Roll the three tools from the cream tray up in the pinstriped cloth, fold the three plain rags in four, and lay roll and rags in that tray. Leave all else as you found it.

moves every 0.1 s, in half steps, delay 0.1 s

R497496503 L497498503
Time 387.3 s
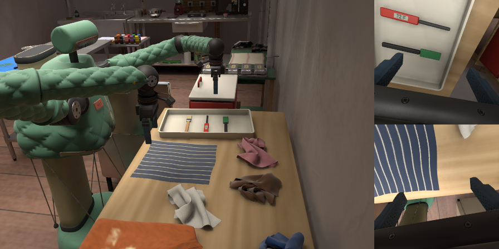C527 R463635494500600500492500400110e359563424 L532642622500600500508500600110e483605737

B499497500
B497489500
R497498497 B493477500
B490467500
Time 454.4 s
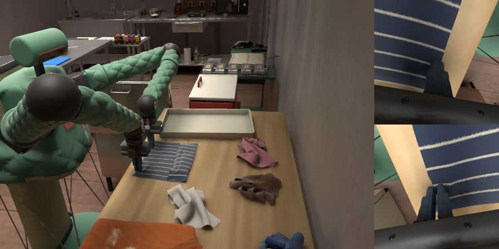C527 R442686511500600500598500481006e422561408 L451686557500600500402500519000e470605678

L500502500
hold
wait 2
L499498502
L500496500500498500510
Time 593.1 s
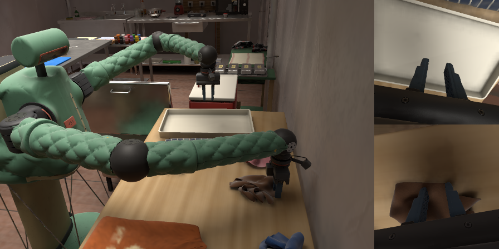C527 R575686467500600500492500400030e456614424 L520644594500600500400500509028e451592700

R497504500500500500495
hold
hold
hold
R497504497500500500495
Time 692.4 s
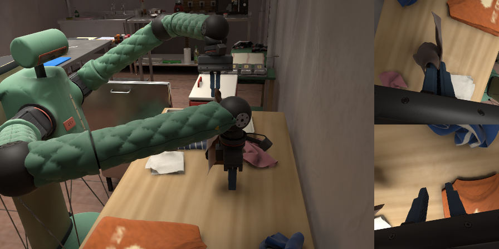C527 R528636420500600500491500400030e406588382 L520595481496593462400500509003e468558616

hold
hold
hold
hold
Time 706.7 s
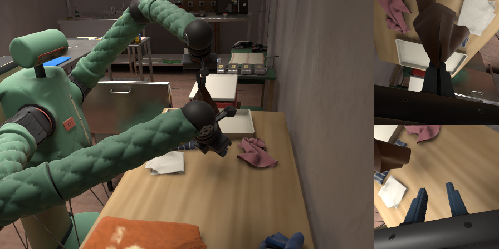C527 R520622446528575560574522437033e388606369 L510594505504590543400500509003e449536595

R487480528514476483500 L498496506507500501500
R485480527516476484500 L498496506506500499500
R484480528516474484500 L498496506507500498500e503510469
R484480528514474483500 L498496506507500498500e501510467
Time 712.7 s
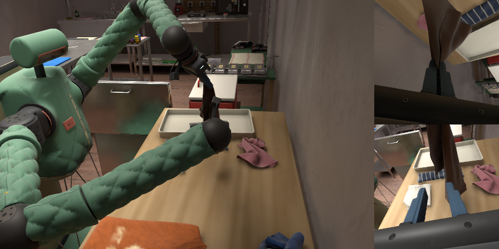C527 R512616470494537593600500507033e401624373 L518594505549582529450499587003e448533609

hold
hold
hold
hold
R498492506 L497492503
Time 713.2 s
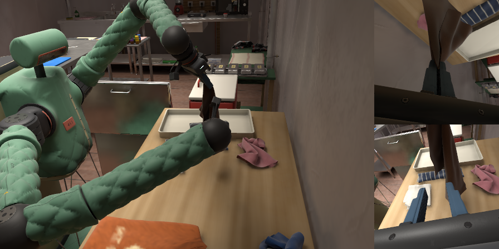C527 R512616470494537593600500507033e401624373 L518594505549582529450499587003e448533609

R497488510 L497486503
R496480517 L497478503
R495476525500500500497 L497470503
R494476532 L497466503
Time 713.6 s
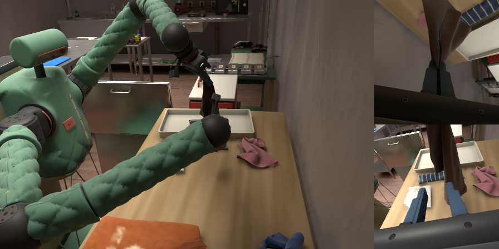C527 R511613473494537593600500507033e402623374 L518590505549582529450499587003e447532609

R495478535 L499468502
R495484535 L499476502
R495488537 L496484502
R496496539
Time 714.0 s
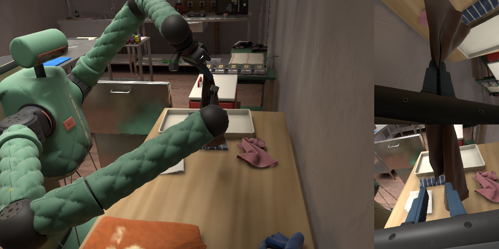C527 R511610480494537593600500507030e405622375 L518586505549582529450500587003e446531609

R495502537500500500496e524524512 L497496503
R495508535
R496512530
R496508520
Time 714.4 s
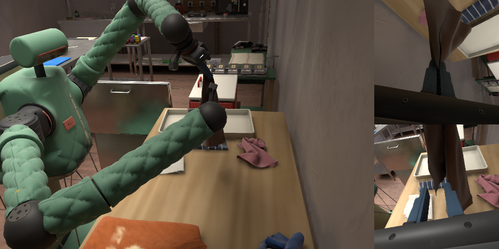C527 R510612487494537593600500507026e408625377 L518586505549582529450499587003e446530609

R497504513
R497500510
hold
hold
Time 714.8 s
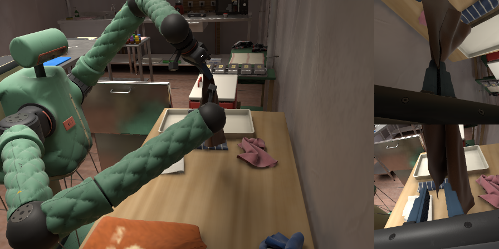C527 R510613489494537593600500507026e408626377 L518585505549582529450499587003e446530609

hold
hold
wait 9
R499496502500500500474
hold
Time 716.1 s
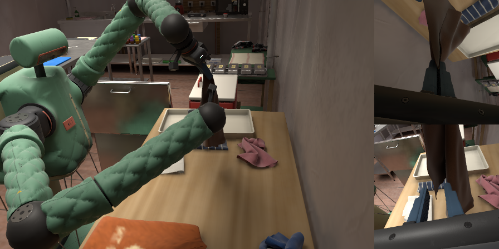C527 R510613489494537593600500507026e408626377 L518585505549582529450499587003e446530609

hold
hold
hold
hold
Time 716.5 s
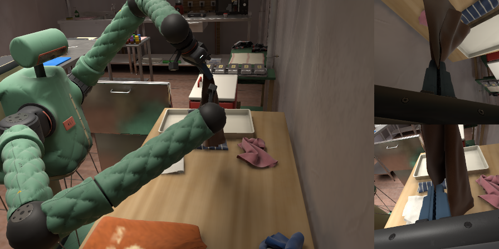C527 R510613488494537593600500507002e408626377 L518585505549582529450499587003e446530609

hold
hold
hold
hold
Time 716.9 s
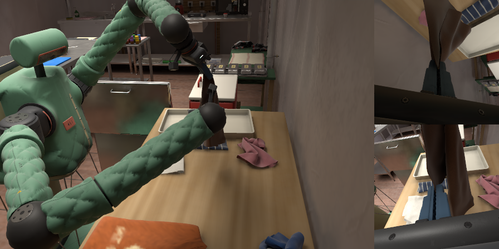C527 R510613488494537593600500507002e408626377 L518585505549582529450499587003e446530609

hold
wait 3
L497496503500500500519
hold
hold
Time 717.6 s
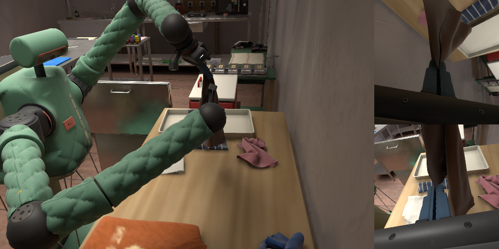C527 R510613488494537593600500507002e408626377 L518585505549582529450499587011e446530609

hold
hold
hold
hold
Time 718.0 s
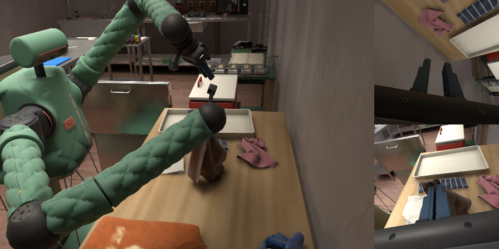C527 R510613488494537593600500507002e408626377 L518585505549582529450499587022e446530609

hold
hold
hold
hold
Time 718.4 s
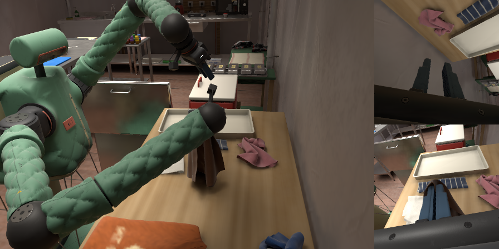C527 R510613488494537593600500507002e408626377 L518585505549582529450499587022e446530609

hold
hold
hold
hold
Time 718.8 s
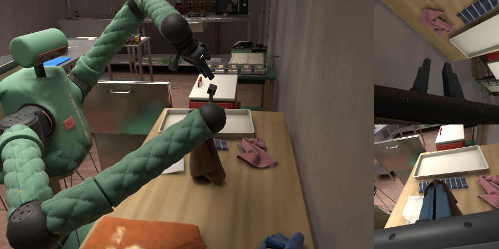C527 R510613488494537593600500507002e408626377 L518585505549582529450499587022e446530609

hold
hold
hold
hold
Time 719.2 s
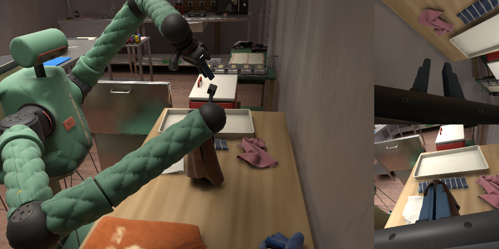C527 R510613488494537593600500507002e408626377 L518585505549582529450499587022e446530609

hold
hold
hold
hold
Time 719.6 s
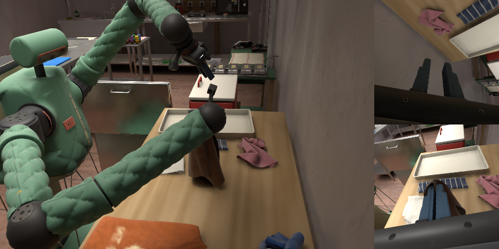C527 R510613488494537593600500507002e408626377 L518585505549582529450499587022e446530609

hold
hold
R497494500 L491488498
R498490499498500499500 L487476494498500499504
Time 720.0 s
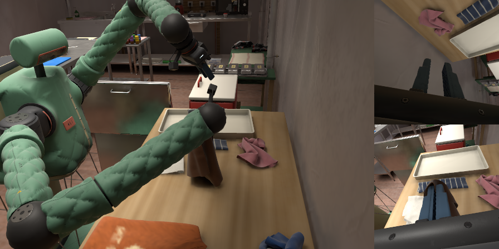C527 R510613488494537593600500507002e408626377 L517585505549582529450499587022e446530608

R499480494497498497500 L477468494497498500500
R503474490493498496500 L469468497493494502500
R509468486485496493500 L464478512488486505500
R513462482481492489500 L463488529482478509500
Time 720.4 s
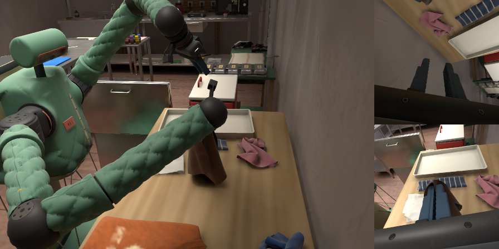C527 R512608486493543590600498509002e410623378 L511579504546584527446503584026e444528610

R517458480477490486500e533464523 L467494546480474509500
R518458478476492488500e530458523 L471496554478472511503e504508548
R519456477476492488500 L471496559478474511500e504510555
R518456476476492485500 L471498559478474511500
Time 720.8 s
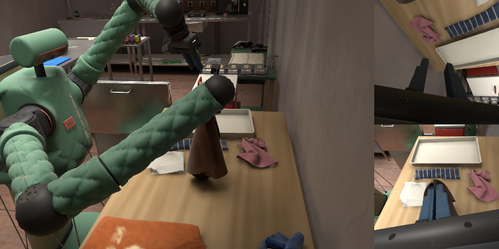C527 R516600480492558581598491516002e416613382 L505579515535591521430511570029e442528623

R515458482476492485500 L474496554478474511500
R516460484476492485500 L475498549478474511500
R515466489476490488500 L475500539478474508500
R510470491476490488500 L474502531477474502503
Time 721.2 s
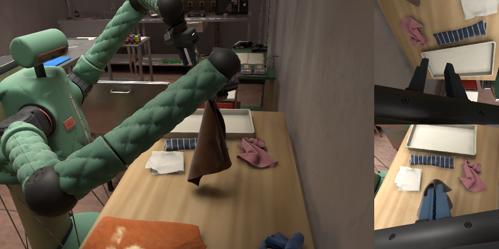C527 R520592476494572569596485525002e420605387 L500579524526596512417516553029e442529638

R509470495476490485500 L475504524477474499500e495506540
R508470494474492484500e522462526 L475508521478474495500
R507470495473492485500e521460528 L475514518478474492500
R507470495473490485500e523466529 L475522518477474494500
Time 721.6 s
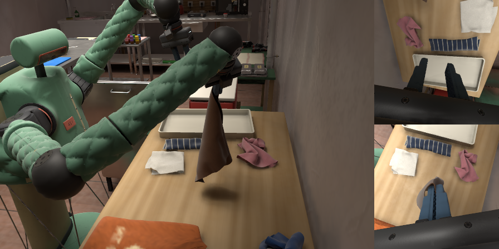C527 R522586474498584554592480535002e424596392 L495582529528596501409526532032e438528648

R511474496476490485500e523470529 L476528519477474494500
R511476496476490485500 L480530517478476495500
R508476494473490485500 L480532515478476495500
R507476495473492485500 L480534512477474494500
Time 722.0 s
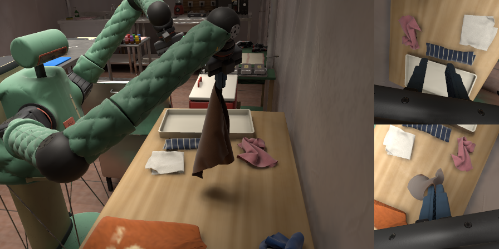C527 R525582473503593538586478545002e426589396 L491589532533594491406534509032e434529658

R505476497474492484500 L481534513478474492500
R504478495476490485500 L484536510478474492503e495502519
R504482495475490487500 L488534508477474494500e494500513
R505486497473490485500 L491534505477474494500
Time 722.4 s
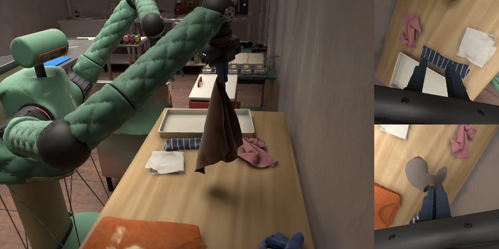C527 R526578471512597521581479555002e427583399 L488597534541590482409538484035e430529664

R503486497474490484500 L496534502475476495500
R500488497476490485500 L498530499475478495500
R501490498475492487500e501482511 L499530492473478495500
R502490501476492488500 L498530483471480497500
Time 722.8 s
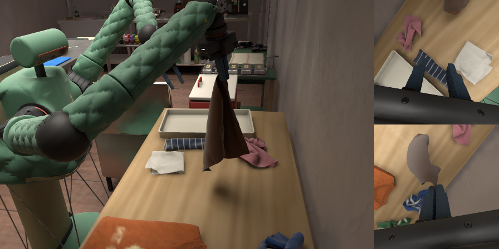C527 R527576470521598503574482564002e426579401 L488605533548584474415536462035e429529666

R500490503477490486500 L499530476471480497500
R500492503476490485500 L498532467470480498500e517500473
R497490503476490485500 L498532459470482498500
R498490506475490487500 L497532453471482497500
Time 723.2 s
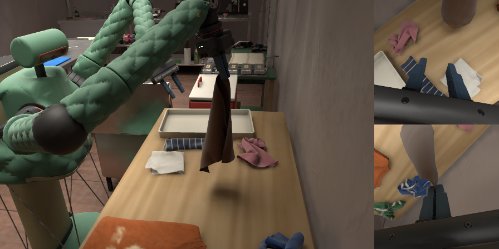C527 R528575470532594488568486572002e424576401 L488612525553576464423527443035e431528662

R498492509475492487500 L499532448471480497500
R498492512477492486500 L501534446470480498500
R497490510477490486500 L502534442469480497500e557528444
R497492510476490488500 L503532437470480496500e565538437
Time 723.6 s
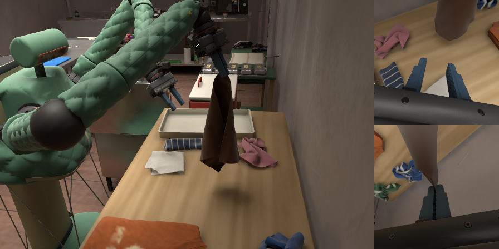C527 R528573471542587474562493578002e424573402 L489620513560567457433514427035e439530651

R495492509479492488500 L502530439474482497500e569544443
R495492509481494489500 L504526446476486498500e563548449
R495494509486494491500 L502516463483490499500
R495494509491496495500 L499508479488494498500
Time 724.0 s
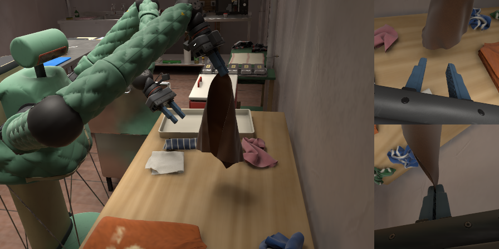C527 R527573473550579465558500582002e423571402 L490626501566558453441502419035e449537640

L498502493
hold
hold
hold
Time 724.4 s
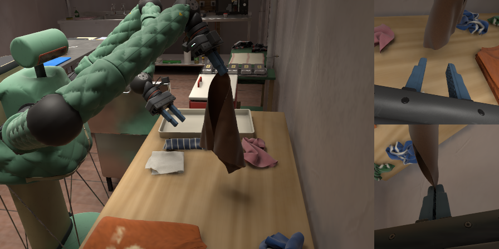C527 R527573473551579464557501582002e422571402 L490627500567557452442500419035e451539639

hold
R499498502 L499498502
hold
L499496502
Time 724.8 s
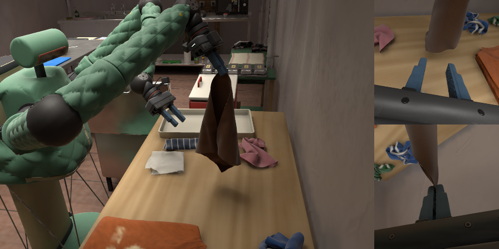C527 R527573473550579464557500582002e423571402 L490627500567557452442500419035e451539639

L499496502
hold
hold
hold
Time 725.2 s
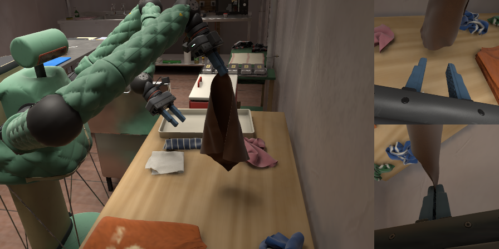C527 R527573473550579464557500582002e423571402 L490627500567557452442500419035e451539639

hold
hold
hold
hold
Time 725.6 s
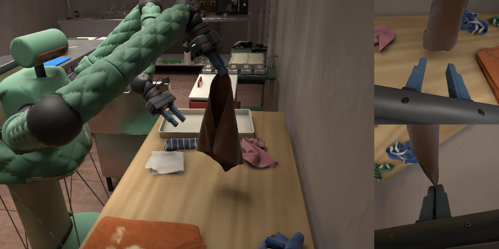C527 R527573473550579464557500582002e423571402 L490627500567557452442500419035e451539639

hold
hold
hold
hold
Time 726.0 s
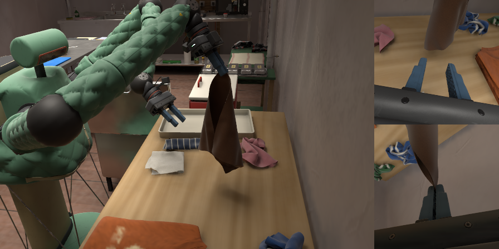C527 R527573473550579464557500582002e423571402 L490627500567557452442500419035e451539639

hold
hold
hold
hold
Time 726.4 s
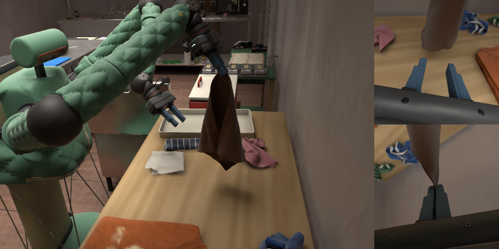C527 R527573473550579464557500582002e423571402 L490627500567557452442500419035e451539639

hold
hold
hold
hold
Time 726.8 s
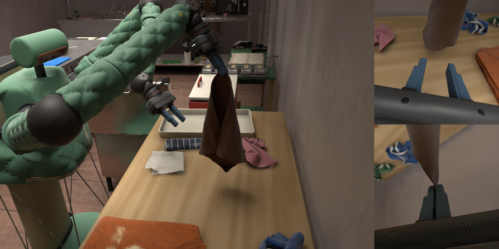C527 R527573473550579464557500582002e423571402 L490627500567557452442500419035e451539639

hold
hold
hold
R499496502498500499500
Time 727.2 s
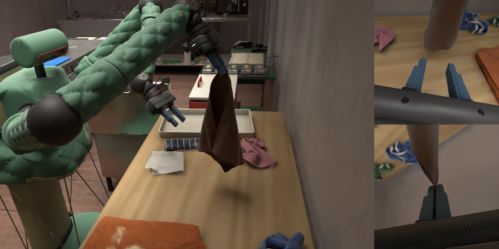C527 R527573473550579464557500582002e423571402 L490627500567557452442500419035e451539639

R500498500497502495500
R500498497492504491500
R499496494487504487500
R501496493486506483500e499496502
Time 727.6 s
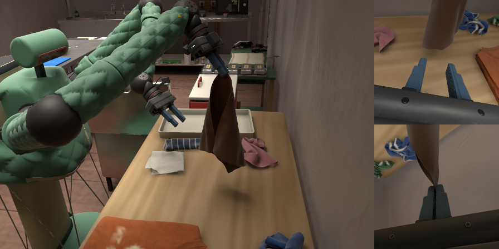C527 R528573472554573459559501581002e422571402 L490627500567557452442500419035e451539639

R502498491484508482500
R503496490484508482500
R503496490484506482500
R502496491484506482500
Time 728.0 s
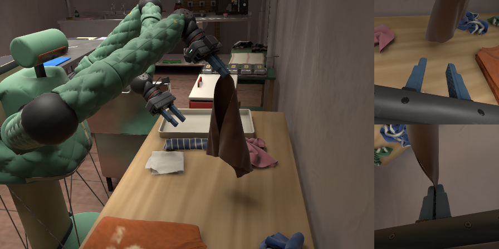C527 R529573469561560448564501577002e420570401 L490627500567557452442500419035e451539639

R502496491483508480500
R502496491484508479500
R502498491484508482500
R502496491486508483500
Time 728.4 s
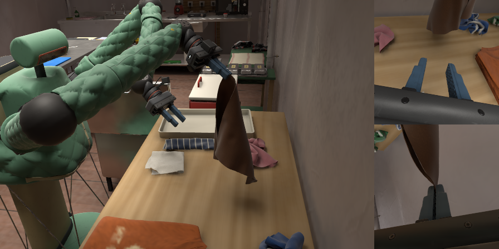C527 R530573467565546440568501574002e420570401 L490627500567557452442500419035e451539639

R499496494487506487500
R500494497491504490500
R498496499494502492500
hold
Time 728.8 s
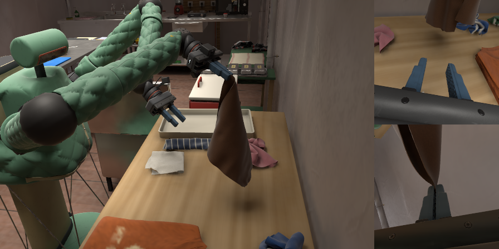C527 R531573465566535434571500571002e420570401 L490627500567557452442500419035e451539639

hold
hold
hold
hold
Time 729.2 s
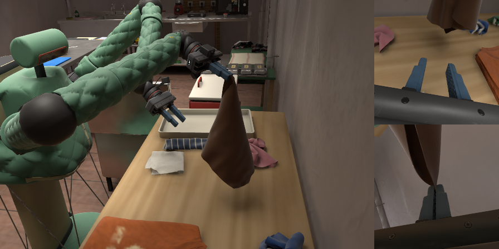C527 R530573465567534434571500571002e420570401 L490627500567557452442500419035e451539639

hold
R497494503
hold
hold
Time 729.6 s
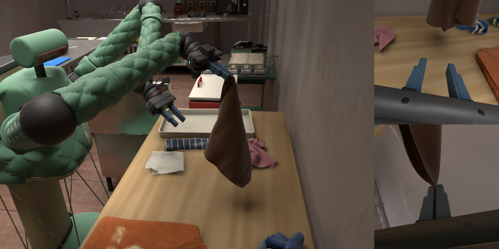C527 R530573465567534434571500571002e420570401 L490627500567557452442500419035e451539639

hold
hold
hold
hold
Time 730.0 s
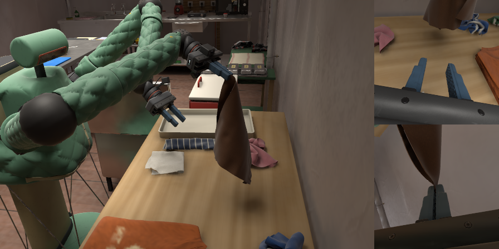C527 R530573465567534434571500571002e420570401 L490627500567557452442500419035e451539639

hold
hold
hold
hold
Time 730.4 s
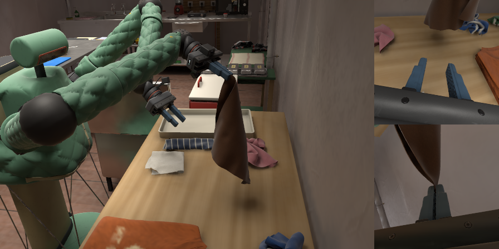C527 R530573465567534434571500571002e420570401 L490627500567557452442500419035e451539639

hold
hold
hold
hold
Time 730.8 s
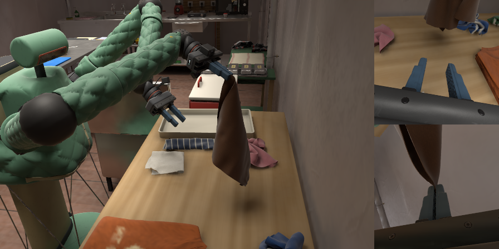C527 R530573465567534434571500571002e420570401 L490627500567557452442500419035e451539639

hold
hold
hold
hold
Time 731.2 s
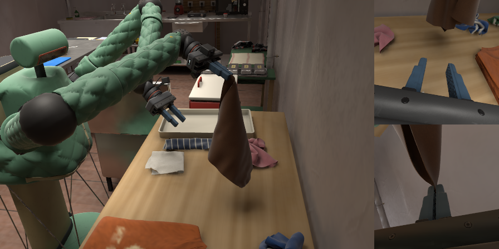C527 R530573465567534434571500571002e420570401 L490627500567557452442500419035e451539639

hold
hold
hold
hold
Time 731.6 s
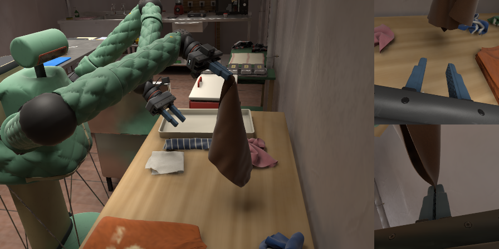C527 R530573465567534434571500571002e420570401 L490627500567557452442500419035e451539639

L503496500498500499500
L507496498497502497500
L517494496495506493500
L526492491491510490500e528538513
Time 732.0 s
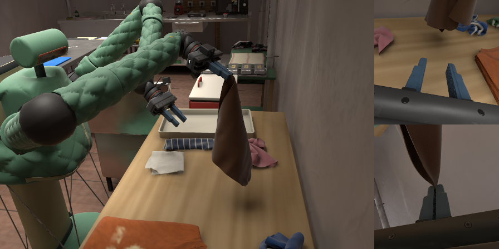C527 R530573465567534434571500571002e420570401 L492626499567554450440500420035e453541640

L533490486487514487500e536548517
L536490485486514486500e539556519
R497496503500502500500 L533490486489514485500
L527490489490512487500
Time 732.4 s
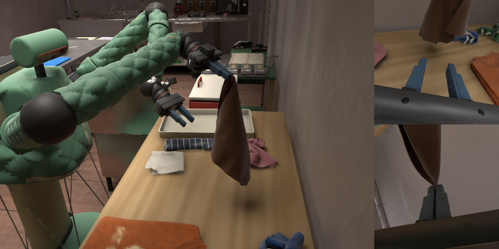C527 R531573465567534434571500571002e420570401 L499625496567544440434499425035e457548643

L518490491492508491500
L511494496494506495500
hold
hold
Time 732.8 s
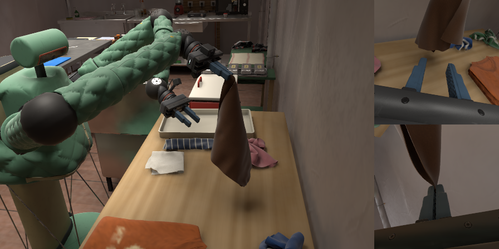C527 R530573465566534433571500570002e420570401 L503624494565538434429500429035e462556647

hold
hold
R497498503 L499496502
hold
